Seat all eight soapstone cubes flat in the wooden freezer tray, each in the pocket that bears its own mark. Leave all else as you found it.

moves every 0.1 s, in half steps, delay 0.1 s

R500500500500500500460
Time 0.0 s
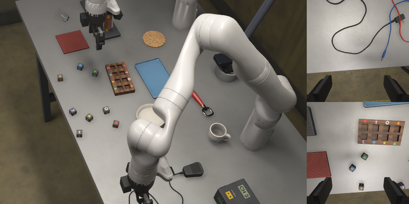C551 R483790544500600500536500407085e513675608 L526794391500600500536500407085e563684453

R490502494499502503460
R474504487498504505460
R458514478496506509466
R442526471496508514500
R436542465497508515500
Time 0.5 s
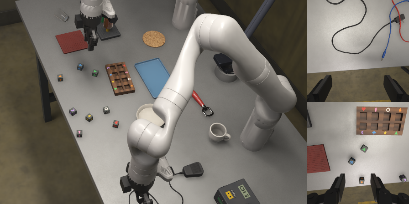C551 R476792541494600498533500406045e512676606 L526794391500600500536500407085e563684453

R432550465495510516500
R436560468494510515500
R438566468494508515500
R447568471494506515500
R456562475496506514500
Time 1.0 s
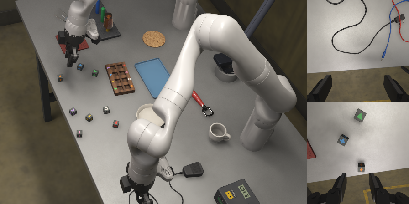C551 R457810531480598495524500403041e503689593 L526794391500600500536500407085e563684453

R467552482497504511500
R481540488497502506500
R488524495498502504500
hold
hold
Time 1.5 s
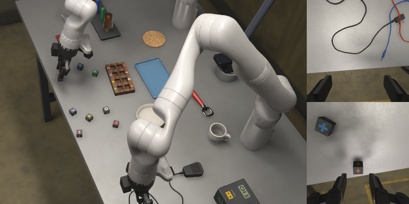C551 R452819528475597494522500402041e501694588 L526794391500600500536500407085e563684453

hold
hold
R500516500
R500530500500498500473
R503528501
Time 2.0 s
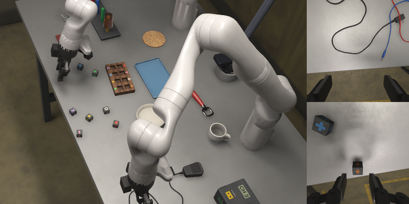C551 R452822528475597494522500403040e500695587 L526794391500600500536500407085e563684453

R500510500
hold
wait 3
R500502500500500500490
hold
hold
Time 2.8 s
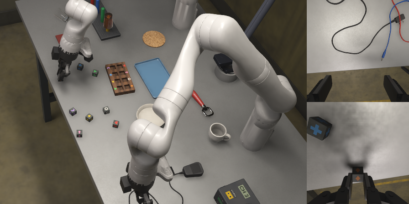C551 R452823528475597494523500403019e500696587 L526794391500600500536500407085e563684453

R500486500
R503472501
R520456498
R546456497502498499500
R575462490501496502500
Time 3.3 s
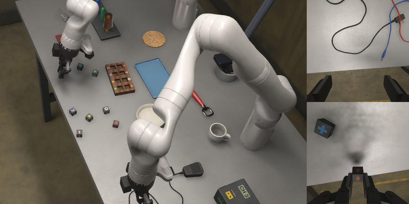C551 R454818528475597494523500403019e502692588 L526794391500600500536500407085e563684453

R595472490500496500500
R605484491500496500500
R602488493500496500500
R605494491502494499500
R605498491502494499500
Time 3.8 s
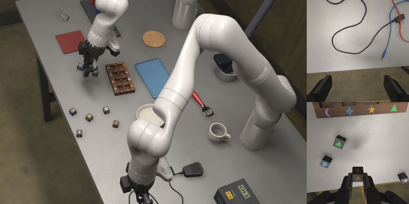C551 R479811526475596493526500404019e517680586 L526794391500600500536500407085e563684453

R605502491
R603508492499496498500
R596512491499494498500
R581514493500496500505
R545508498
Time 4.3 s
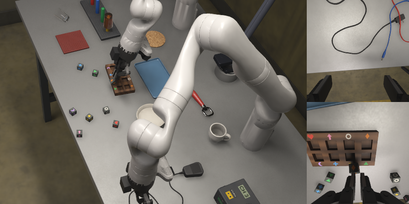C551 R507812523476597492531500405009e531675580 L526794391500600500536500407085e563684453

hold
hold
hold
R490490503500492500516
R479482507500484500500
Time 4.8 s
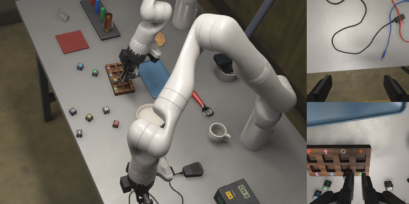C551 R513813523475597492531500405013e534674578 L526794391500600500536500407085e563684453

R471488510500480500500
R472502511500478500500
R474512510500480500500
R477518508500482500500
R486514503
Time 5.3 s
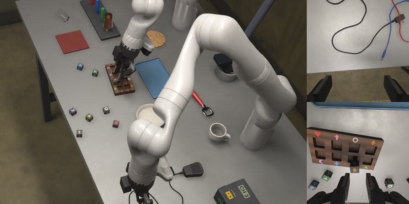C551 R506812526477596487548500412029e528674585 L526794391500600500536500407085e563684453

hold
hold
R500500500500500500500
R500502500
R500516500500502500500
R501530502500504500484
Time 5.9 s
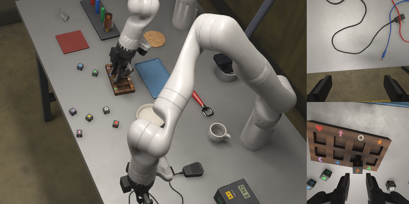C551 R504814526477596486552500414029e526675585 L526794391500600500536500407085e563684453

R501526502500504500500
R500510500
R500502500
hold
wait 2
R500502500500500500490
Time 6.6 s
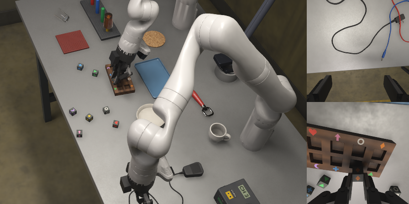C551 R504819526477596487550500413019e526677581 L526794391500600500536500407085e563684453

hold
hold
R500486500
R502472499500502500500
R515464494500508500500
R535474492500516500500
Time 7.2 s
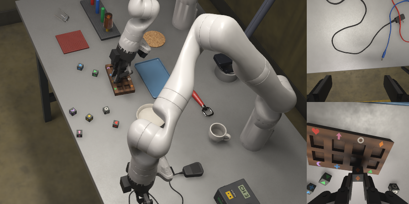C551 R504816526477596486549500413019e527675583 L526794391500600500536500407085e563684453

R545486486499520503500
R548504487501522502500
R538514490500518500500
R524520493500510500500
R510514497
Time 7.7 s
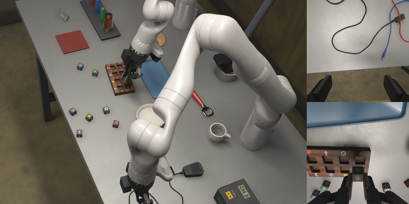C551 R515814523475596491534500406019e536674578 L526794391500600500536500407085e563684453

hold
hold
hold
R500502500
R500506500497502499500
R500510500
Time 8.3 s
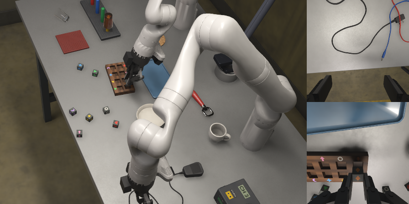C551 R516816523474596491532500405019e537675576 L526794391500600500536500407085e563684453

R500512500
R500512500
R501510502
R500510500
R500510500
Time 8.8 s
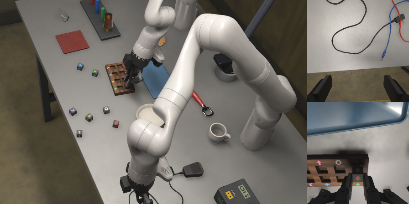C551 R516819523475596490532499405019e537676574 L526794391500600500536500407085e563684453

R500510500
R500508500
R500506500
R500502500
R500502500500500500510
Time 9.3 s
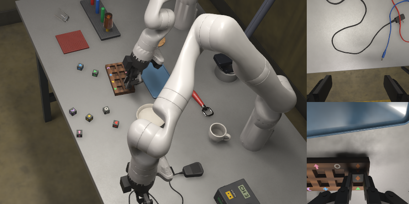C551 R516821523475596490532499405019e537677572 L526794391500600500536500407085e563684453

hold
hold
hold
hold
hold
R500484500
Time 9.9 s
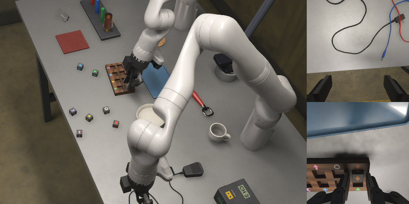C551 R516821523475596490532499405029e537677572 L526794391500600500536500407085e563684453

R497468502500502500500
R478462510500510500500
R458470524502520499511
R438478528500530500500
R427490534500536500500
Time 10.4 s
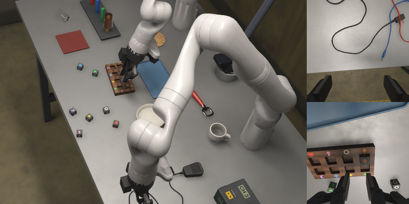C551 R510814526474596493521499402036e535674578 L526794391500600500536500407085e563684453

R421500540502538499500
R422508537501538497500
R429514533502536499500
R437518531502530499500
R455520521500522500500
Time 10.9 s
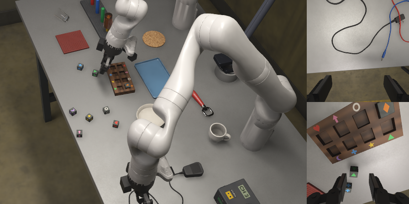C551 R488815536474597504484500401040e525678581 L526794391500600500536500407085e563684453

R469522515500514500500
R489514504500506500500
R495504503
hold
hold
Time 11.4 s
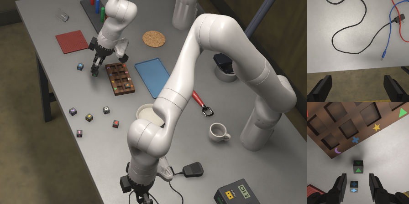C551 R484818538475597506477500403040e522680580 L526794391500600500536500407085e563684453

R502516499
R501532497500498500474
R501528502
R499510498
hold
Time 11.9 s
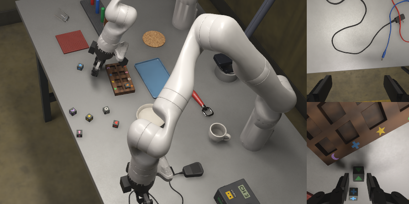C551 R484823538475597506478500402022e521682577 L526794391500600500536500407085e563684453

hold
R501502502
hold
R501502502500500500490
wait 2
R501488502
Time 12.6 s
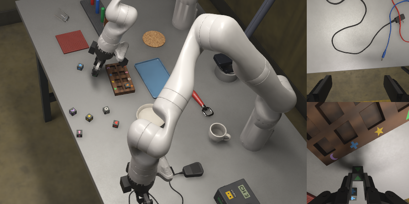C551 R484823538474597505478499402019e522682577 L526794391500600500536500407085e563684453

R502472499
R508454491500494500500
R521452484500486500500
R534460474501478502500
R546472467503474501500
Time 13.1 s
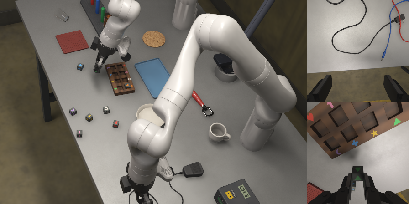C551 R487815536474597504483499401019e525678581 L526794391500600500536500407085e563684453

R552482466502470499500
R549490465500470500500
R547498466500470500500
R550504462500470500500
R546512467500472500500
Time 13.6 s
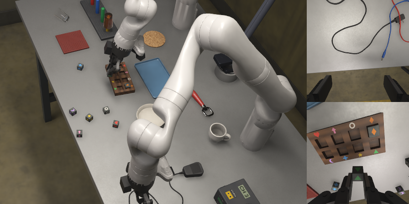C551 R500811527474596498511501401019e530675581 L526794391500600500536500407085e563684453

R540518473500474500500e513506479
R529520481500482500500
R518518487500490500500
R509512495500494500500
hold
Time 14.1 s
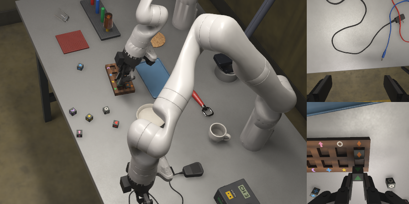C551 R509815521474596493530501405019e532677576 L526794391500600500536500407085e563684453

hold
hold
R500500500
R500502500
R500508500497502499500
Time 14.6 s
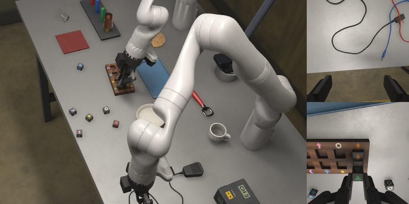C551 R510815520474596492532501405019e532677576 L526794391500600500536500407085e563684453

R500512500
R500510500
R499508498
R500510500
R500512500
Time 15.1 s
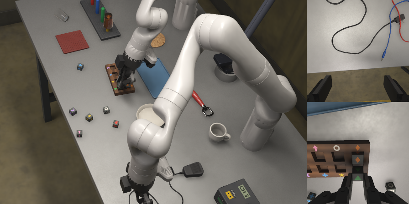C551 R509818520475596492531500405019e532678574 L526794391500600500536500407085e563684453

R500512500
R500510500
R500508500
R500506500
R500504500
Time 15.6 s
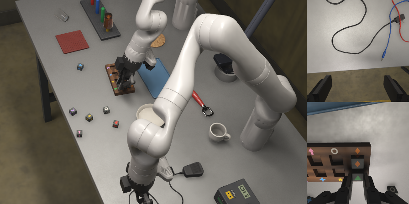C551 R509821520475596492531500405019e532679572 L526794391500600500536500407085e563684453

R500502500500500500510
hold
hold
hold
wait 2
R502482499
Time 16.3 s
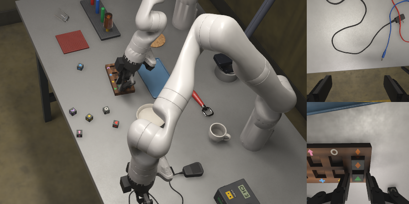C551 R509821520475596492531500405029e532680572 L526794391500600500536500407085e563684453

R498466501
R476462511500508500500
R454474528502520499511
R437480538500528500500
R429490545499532498500
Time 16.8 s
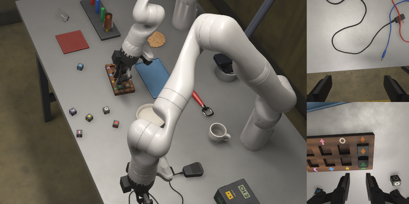C551 R505814523474596493524500403030e531676578 L526794391500600500536500407085e563684453

R422496549500534500500
R423500546500534500500
R424506548502534499500
R421510547500534500500
R430514542500530500500
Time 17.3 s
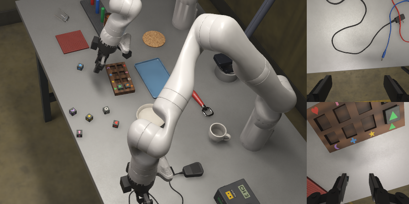C551 R484813536474596502492500400040e523677584 L526794391500600500536500407085e563684453

R437518538500526500500
R456520527500520500500
R472518516500512500500
R490512506500506500500
hold
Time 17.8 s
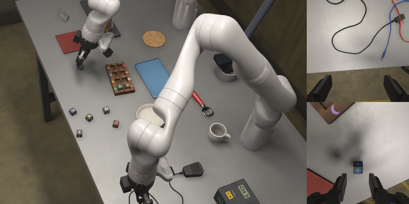C551 R470818545476597507471500404040e515682585 L526794391500600500536500407085e563684453

hold
R500500500
R500502500
R499516498
R499530498500498500474
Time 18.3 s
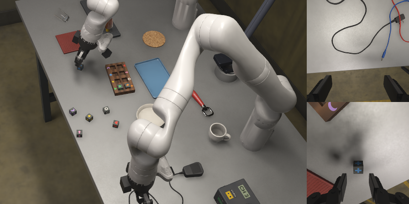C551 R469819545475597507469499405040e515683584 L526794391500600500536500407085e563684453

R500526500
R500510500
hold
hold
hold
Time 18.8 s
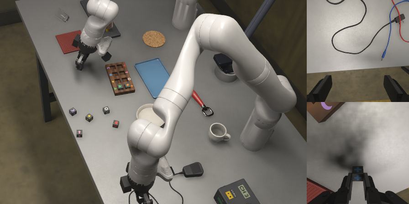C551 R469823545475597507470500405019e514685582 L526794391500600500536500407085e563684453

hold
R500488500
R503472501500498500490
R513454495500492500500
R533450493500484500500
R551460489501476502500
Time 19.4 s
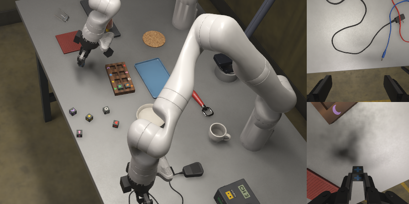C551 R471816544475597506475500403019e516682585 L526794391500600500536500407085e563684453

R561472486501470502500
R567484485502466499500
R566490486500464500500
R568500487500466500500
R567504485500466500500
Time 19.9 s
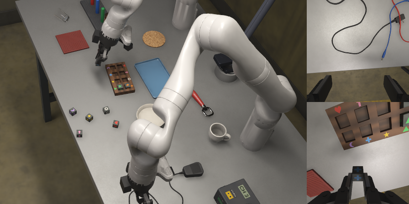C551 R489811541473596499505500400019e525674589 L526794391500600500536500407085e563684453

R563510485500468500500
R554516490501472497500
R540518493499480498500
R525520495500488500500
R512514498500494500500
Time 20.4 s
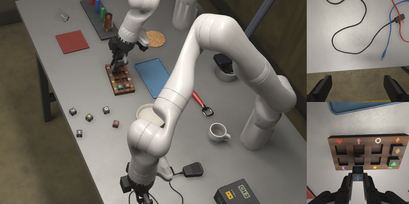C551 R503814538475596492530500405019e530672588 L526794391500600500536500407085e563684453

hold
hold
hold
R500504500
R500508500
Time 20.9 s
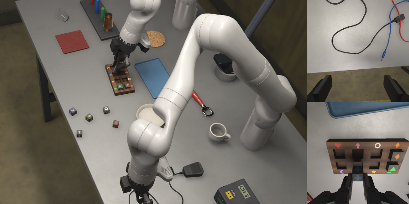C551 R504816537475596492531500405019e530672586 L526794391500600500536500407085e563684453

R502512499
R502510499
R498510501
R498510501
R500510500
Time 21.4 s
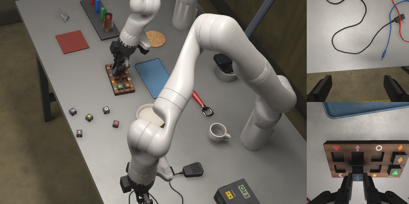C551 R504818537475596492531500405019e530673584 L526794391500600500536500407085e563684453

R502510499
R500510500
R500508500
R500504500
R500502500500500500510
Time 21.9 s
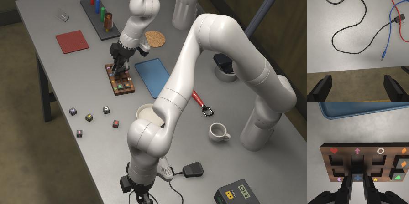C551 R504821537475596492531500405019e530675581 L526794391500600500536500407085e563684453

hold
hold
hold
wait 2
R500484500
R500468496
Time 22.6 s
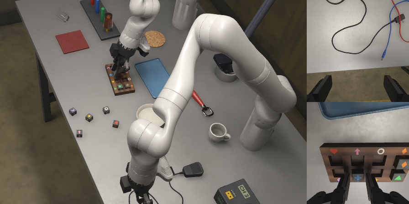C551 R504821537475596492531500405029e530675581 L526794391500600500536500407085e563684453

R495464471500498500500
R493472444500494500511
R489480416500492500500
R487490399502492499500e481534458
R487500392502490499500
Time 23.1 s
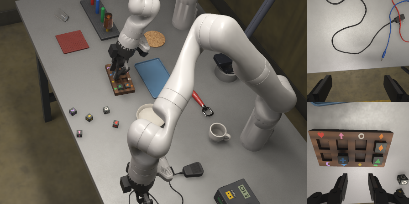C551 R502813526475596490535500406040e528675583 L526794391500600500536500407085e563684453

R487508392500490500500
R487514404500492500500
R488518415498492501500
R492522440498494501500
R495522464
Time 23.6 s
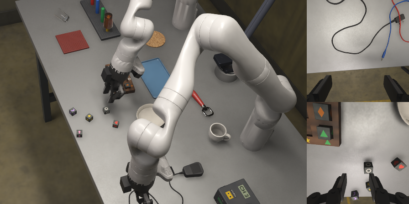C551 R499815499477597489543500410040e522689568 L526794391500600500536500407085e563684453

R497512483498498501500
hold
R498500501
hold
R498502501
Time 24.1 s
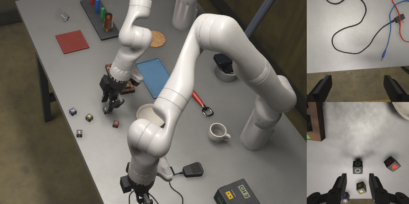C551 R498819494477597488544500410040e521692565 L526794391500600500536500407085e563684453

R498516501
R498530501500500500474
R500528500
R501510497
hold
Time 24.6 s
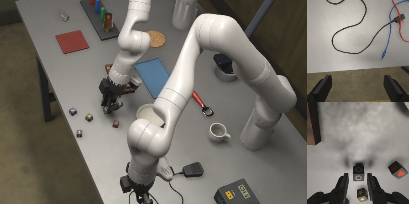C551 R498823494477596488544500410024e520695563 L526794391500600500536500407085e563684453

R501502502
hold
hold
R500502500500500500490
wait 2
R500486500
